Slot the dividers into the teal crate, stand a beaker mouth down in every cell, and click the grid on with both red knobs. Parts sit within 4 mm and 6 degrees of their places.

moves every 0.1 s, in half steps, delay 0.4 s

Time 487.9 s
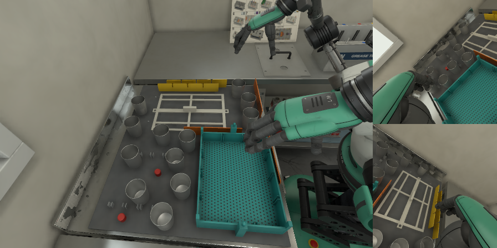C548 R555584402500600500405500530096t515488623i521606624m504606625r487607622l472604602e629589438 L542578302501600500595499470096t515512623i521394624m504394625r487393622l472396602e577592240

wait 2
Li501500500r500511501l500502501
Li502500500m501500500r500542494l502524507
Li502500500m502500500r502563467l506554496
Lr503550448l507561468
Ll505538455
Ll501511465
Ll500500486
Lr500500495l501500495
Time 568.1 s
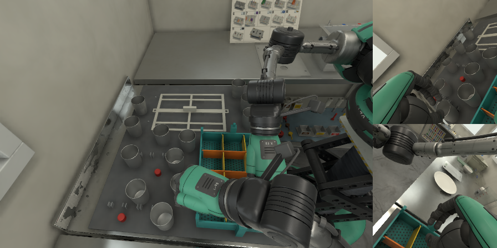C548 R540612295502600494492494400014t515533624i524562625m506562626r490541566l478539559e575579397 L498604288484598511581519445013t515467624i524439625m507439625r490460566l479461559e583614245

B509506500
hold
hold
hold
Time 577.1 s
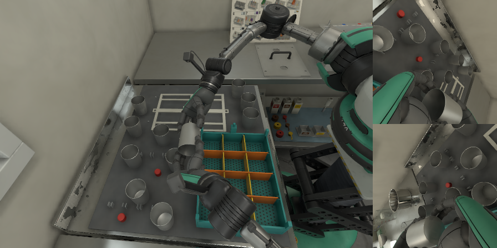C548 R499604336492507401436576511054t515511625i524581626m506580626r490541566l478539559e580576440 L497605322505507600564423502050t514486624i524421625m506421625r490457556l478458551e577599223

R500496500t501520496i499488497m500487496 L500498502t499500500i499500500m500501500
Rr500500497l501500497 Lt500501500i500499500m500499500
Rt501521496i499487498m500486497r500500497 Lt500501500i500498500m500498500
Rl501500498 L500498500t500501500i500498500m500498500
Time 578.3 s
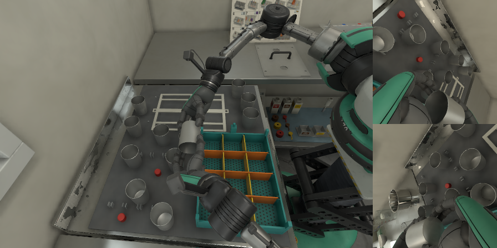C548 R499603337492507401436576511044t515515625i524574626m507574626r490541559l479540554e581576441 L497604320505507600564423502068t514496625i523412626m506412625r490458558l478459553e577599222

R547502511555482510500r500501499l500501499e513440491 L482514524448520521500r500500502
R551502507560480512500 L481516532442520522500l500500501
R551506505562480514500 L481518534440520524500
R551504503562480514500 L479516534440522524500r500500501
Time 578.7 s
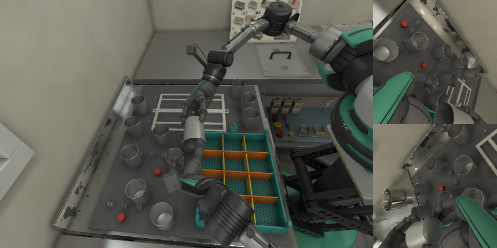C548 R502604342495520402434573518044t515515625i525574626m507574626r490542557l478541552e584574444 L495606318509520598568428508075t515499624i523409625m506409625r490459564l478460558e575598223

R553506503562480512500 L481516534440522524500
R553506503564480512500e502440460 L484518536442520524500e456462565
R553506503564480512500e501438454 L484518538442520524500e463462566
R555508502562480514500e503440449 L484520536442522524500e465466570
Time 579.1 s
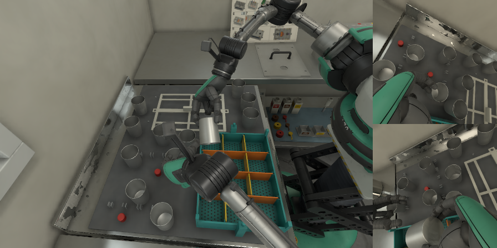C548 R512606345504556417425556534044t515515625i524574626m507574626r490542556l478541551e586563441 L492611323516556581580445522074t515498624i523409625m506408625r490459565l478460559e565593233

R554508500562480512500e500444446 L484520538442522524500e469470574
R552514501558482512500e500450442 L486526536444520524500e475476571
R546516499553484511500t503522496m499488497r499501500 L489528533450518521500e480480564
R536520500541488508500 L493530525459514516500
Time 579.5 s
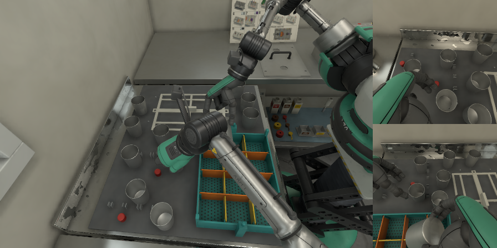C548 R521608347507583445416535542044t515515625i524574626m507574626r490542556l478541551e586552434 L488615328516583554590466527074t515498625i523409625m506408625r490460566l478460559e556586246

R522518500526492503500 L493524515475510513500
R512514501512496501500 L497518506487504507500
R504508500504498502500 L500508502496502502500
L502502502
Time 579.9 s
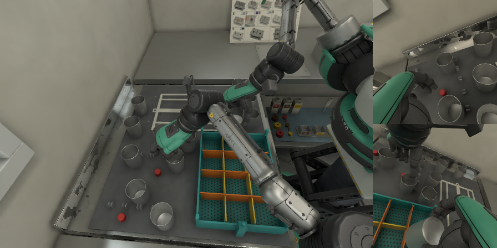C548 R532612349502599488408507539044t516515625i524574626m507574626r490543556l478542551e586541423 L484621334505599512598492520074t515498625i523409625m506408625r490460566l478460559e551581260

R502500500500500500500t500523496i498488498
R502498500
R502500500 L500500500
R500512498504500500500 L500508500
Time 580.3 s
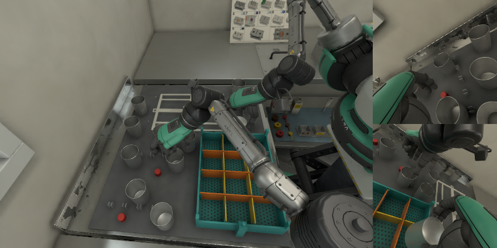C548 R535615350500600500407500536044t517515625i524574626m506573626r490543556l478542551e586539418 L483625335500600499599500516074t515498625i523409625m506408625r490460566l478460559e549581264

R500530498506500501500 L500518500
R500554498506500501500 L502530500500498498500
R500570500e475514476 L500536500
R500576502 L500540502
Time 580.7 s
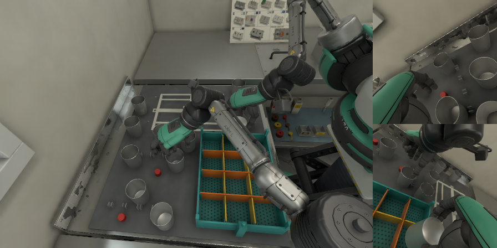C548 R535615350500600500407500536044t516515625i524574626m506573626r490543556l478542551e586539418 L483625335500600500599500516074t515498625i523409625m506408625r490460566l478460559e549581264

R500568500 L500538500
R500548500 L502530500
R502528500 L502520500
R502510500t500523495 L502510500
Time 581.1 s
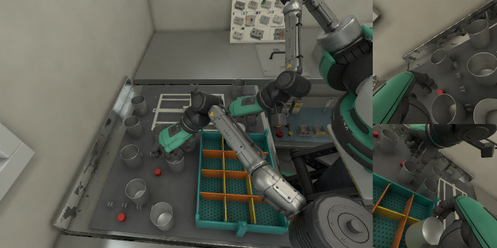C548 R535624349499600504407498536044t516515625i524574626m506573626r490543556l478542551e581541414 L483630335501600500599499517074t515498625i523409625m506408625r490460566l478460559e549584265

R502502500
hold
hold
hold
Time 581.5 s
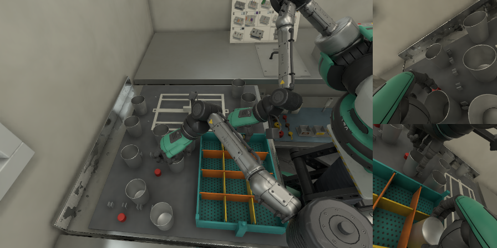C548 R535635350499600504407498536044t516515625i524574626m506573626r490543556l478542551e577545411 L483637335501600500599499517074t515498625i523409625m506408625r490460566l478460559e549587264

hold
R500500500t500512499i499494499m500494499 Lt500495500i500505500m500506500
R500502500t500500501i500499500m500499500 L500500500t500489500i500511500m500511500
Rt500499500i500501500m500501500 Lt500489500i500512500m500512500
Rt500499500i500502500m500502500 Lt500489500i500511500m500512500
Rt500499500i500503500m500502500 Lt500490500i500512500m500512500
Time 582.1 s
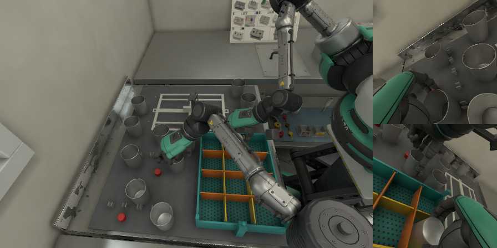C548 R535635349499600504407498536044t516515624i524574626m506574626r490543556l478542551e577545411 L483637335501600500599499517074t515498625i523409625m506408625r490460566l478460559e549587264

R502498500t500498500i500503500m500503500 L502498500t500497500i500501500m500501500
R502492500t500494499i500509499m500509499r500498503l500499501 L502486500t501487498i499503499m500503498r500500498l501500498
R500482500t500489499i500513499m500514499r500499503l501498505 L502472500t502478496i499506498m500506497r500500497
R498470502498500500500t500487500i500515500m500515499r500498507l500499504 L500448500502500500500t501478496i499509498m500509497l501500497e502474498
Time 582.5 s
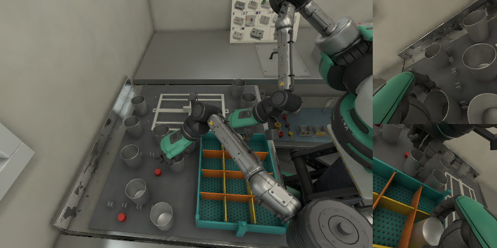C548 R535636349499600504407498536048t515512625i524575626m506575626r490543556l478542551e577545411 L483637335501600500599499517053t515489625i524420626m506420625r490460566l478460559e549587264

R494462505494502499500t500493500l500499503 L502434500508498497500t501478496i499513498m500513497r500500497e503470494
R485458510479506496500r500500503l500500502 L506432497519494492500r500500497l500500498
R473460515465510494500r500500502e527512568 L510444497531490487500r500500497l500500498
R464464522453514491500r500500502l501500502e531526585 L514460495542486482500r500500497l500499498
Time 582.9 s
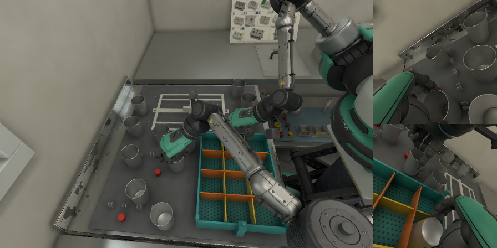C548 R535634349499600504407498536063t515506624i524585625m506584626r490542558l478540553e577545412 L483635335501600500599499517051t516487624i524420625m506420625r490460564l479460558e549586264

R458468524447516489500e531540589 L516470494550482477500
R456470525440518488500r500500502l501500502e531552587 L515476492554482476500r500499497l500499498
R454472525440518488500 L517478492556482476500
R455470527441518490500 L517478492556482476500
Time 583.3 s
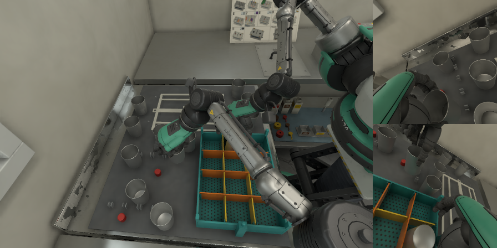C548 R533627351502600491408505539080t515499624i524595626m506594625r490541564l478540556e582545421 L485623335505599512598492520050t515486624i524421625m506421625r490460561l479460555e550582261

R456472525441518490500l500500501 L519478494556482474500r499499498l500499498
R458472524438518488500 L520478496554482476500
R458474522440518488500 L520480496554482476500e529530453
R456474523441518490500 L520480496556484476500
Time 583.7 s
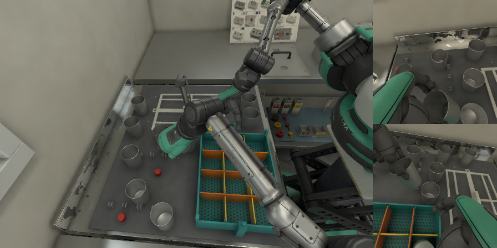C548 R524620354506588453415529543080t515500624i524595626m506594625r490541566l479539559e588554437 L488617336516587547592470525050t515487624i524421625m506421625r490459558l479459553e553587252

R458476520441518490500 L520482496556484476500
R458476520440518488500e514546523 L522484496554482476500
R460478518440518488500 L522482498554482476500
R463478512447516491500 L521484504548484479500
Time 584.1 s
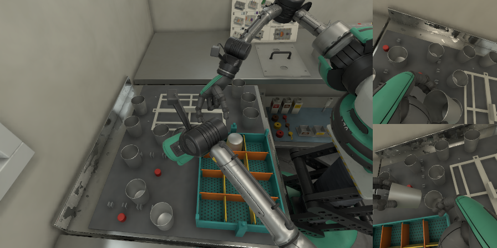C548 R516615357505565424422550538080t515500624i524595626m506594625r490541566l478539559e593566448 L491613336520564574583449521050t515487624i524421625m506421625r490458556l478458551e558593242

R470484505455514493500 L517488510540488482500
R479488496471510495500 L512492515527492489500
R489494489483504496500 L508494515516496494500
R495496490
